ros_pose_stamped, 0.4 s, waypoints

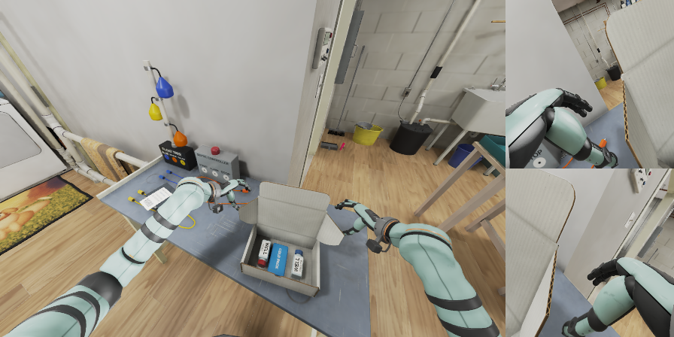R 472 -234 181, 28 39 -88, 94 7 33, 68, tips 13 -1 104, 17 79 106, 3 79 105. L 528 96 181, 14 -46 -88, -86 38 -33, 68, tips 13 1 105, 18 -79 106, 4 -80 105. Base. Camera 124 10 646, 78 9 -62, 11 -99 -1
right_pose: {position: {x: 0.4719, y: -0.2343, z: 0.1812}, orientation: {x: -0.636, y: -0.731, z: -0.247, w: 0.020}}
right_gripper: {position: 0.0682}
right_thumb: {thumb_x: 0.0127, thumb_y: -0.0014, thumb_z: 0.1042}
right_index: {index_x: 0.0174, index_y: 0.0795, index_z: 0.1057}
right_middle: {middle_x: 0.0034, middle_y: 0.0793, middle_z: 0.1052}
left_pose: {position: {x: 0.5284, y: 0.0955, z: 0.1813}, orientation: {x: 0.505, y: -0.827, z: 0.239, w: 0.062}}
left_gripper: {position: 0.0678}
left_thumb: {thumb_x: 0.0129, thumb_y: 0.0012, thumb_z: 0.1049}
left_index: {index_x: 0.0178, index_y: -0.0790, index_z: 0.1056}
left_middle: {middle_x: 0.0035, middle_y: -0.0795, middle_z: 0.1051}
base: {forward: 0.0000, left: 0.0000, turn_left: 0.000}

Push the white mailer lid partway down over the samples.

right_pose: {position: {x: 0.4771, y: -0.2273, z: 0.2047}, orientation: {x: -0.603, y: -0.738, z: -0.295, w: 0.075}}
right_gripper: {position: 0.0685}
right_thumb: {thumb_x: 0.0127, thumb_y: -0.0016, thumb_z: 0.1046}
right_index: {index_x: 0.0174, index_y: 0.0797, index_z: 0.1057}
right_middle: {middle_x: 0.0034, middle_y: 0.0795, middle_z: 0.1052}
left_pose: {position: {x: 0.5313, y: 0.0877, z: 0.2058}, orientation: {x: 0.467, y: -0.830, z: 0.278, w: 0.129}}
left_gripper: {position: 0.0676}
left_thumb: {thumb_x: 0.0127, thumb_y: 0.0012, thumb_z: 0.1049}
left_index: {index_x: 0.0177, index_y: -0.0792, index_z: 0.1056}
left_middle: {middle_x: 0.0036, middle_y: -0.0797, middle_z: 0.1051}
